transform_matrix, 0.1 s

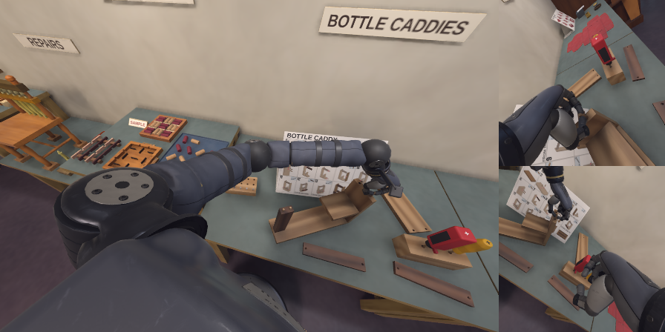R 468 -361 314, 0 1 -100, 88 48 1, 7, tips 18 31 106, 18 63 108, 7 44 74, -10 40 66, -21 39 59. L 605 -91 216, 0 1 -100, -67 74 0, 0, tips 17 -35 107, 19 -54 107, 7 -45 63, -10 -43 56, -22 -42 51. Base. Head 40 51. Camera 109 49 726, 48 41 -77, 64 -77 0
right matrix: -0.479 0.878 0.002 0.468 0.878 0.479 0.008 -0.361 0.006 0.006 -1.000 0.314; gripper: 0.007; thumb: 0.018 0.031 0.106; index: 0.018 0.063 0.108; middle: 0.007 0.044 0.074; ring: -0.010 0.040 0.066; little: -0.021 0.039 0.059
left matrix: -0.739 -0.673 0.002 0.605 -0.673 0.739 0.005 -0.091 -0.005 0.002 -1.000 0.216; gripper: 0.000; thumb: 0.017 -0.035 0.107; index: 0.019 -0.054 0.107; middle: 0.007 -0.045 0.063; ring: -0.010 -0.043 0.056; little: -0.022 -0.042 0.051
base: 0.000 0.000 0.000
head: 0.699 0.886

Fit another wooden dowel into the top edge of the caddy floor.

right matrix: -0.479 0.878 0.002 0.468 0.878 0.479 0.007 -0.361 0.005 0.006 -1.000 0.314; index: 0.018 0.062 0.108; middle: 0.006 0.044 0.074
left matrix: -0.740 -0.673 0.002 0.605 -0.673 0.740 0.004 -0.092 -0.005 0.002 -1.000 0.211; thumb: 0.018 -0.040 0.105; index: 0.020 -0.050 0.105; ring: -0.010 -0.043 0.055; little: -0.021 -0.041 0.052
head: 0.697 0.887
